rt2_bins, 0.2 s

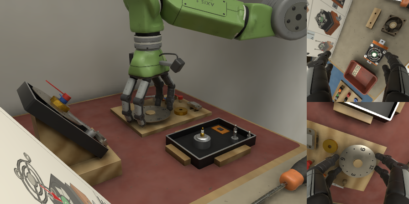R 446 -585 26, 0 0 -100, 100 -3 0, 87, tips 18 -53 147, 18 50 146, -18 51 146, -18 -51 146. L 611 -57 147, 39 -19 -90, -92 -10 -38, 126, tips 18 74 147, 18 -74 147, -18 -74 147, -18 74 147. Camera 887 -235 273, -74 -57 -37, -60 80 -3

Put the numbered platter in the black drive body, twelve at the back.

0 128 128 132 128 128 128 81 128 128 128 128 128 128 128 128 128 128 128 128 128 128 128 128 128 128 0 128 128 128 128 128 128 128 128 128 128 128 128
